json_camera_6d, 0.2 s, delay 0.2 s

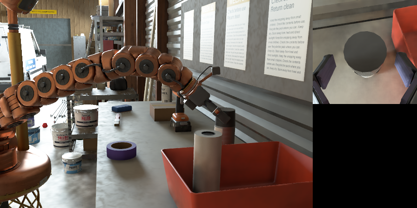R 211 41 964, 75 64 16, 4 20 -98, 95. Camera 401, 1 -98 -19
{"arm": {"position": [0.211, 0.041, 0.964], "rotation": [0.656, -0.745, -0.122, 0.045, 0.200, -0.979], "gripper": 0.095}}

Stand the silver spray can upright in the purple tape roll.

{"arm": {"position": [0.224, 0.067, 0.968], "rotation": [0.649, -0.750, -0.123, 0.041, 0.197, -0.980], "gripper": 0.083}}
